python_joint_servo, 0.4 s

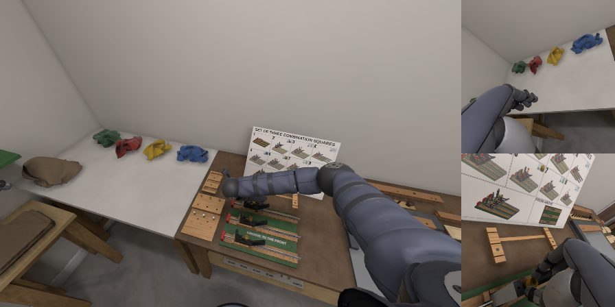R joints 63 28 -100 88 43 -103 146, 501 -221 81, 0 -8 -100, 22 -97 8, 3, tips 16 33 124, 17 58 126, 6 45 63, -10 43 56, -22 42 51. L joints 103 97 -68 133 91 -87 37, 371 370 479, 0 0 -100, -100 0 0, 96, tips 15 12 123, 21 -106 124, 4 -106 125, -13 -107 122, -28 -104 102. Torso joints 890. Base. Camera 131 -20 746, 72 -17 -68, -24 -97 0
right.servo_j([1.105, 0.485, -1.746, 1.541, 0.750, -1.806, 2.553])
right.gripper.move(0.003)
right.move_thumb(0.016, 0.033, 0.124)
right.move_index(0.017, 0.058, 0.126)
right.move_middle(0.006, 0.045, 0.063)
right.move_ring(-0.010, 0.043, 0.056)
right.move_little(-0.022, 0.042, 0.051)
left.servo_j([1.800, 1.688, -1.192, 2.320, 1.582, -1.512, 0.642])
left.gripper.move(0.096)
left.move_thumb(0.015, 0.012, 0.123)
left.move_index(0.021, -0.106, 0.124)
left.move_middle(0.004, -0.106, 0.125)
left.move_ring(-0.013, -0.107, 0.122)
left.move_little(-0.028, -0.104, 0.102)
torso.move(0.890)
base.move(0.000, 0.000, 0.000)

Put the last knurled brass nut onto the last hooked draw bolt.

right.servo_j([1.105, 0.485, -1.746, 1.541, 0.749, -1.805, 2.551])
right.gripper.move(0.008)
right.move_thumb(0.016, 0.030, 0.124)
right.move_index(0.017, 0.062, 0.126)
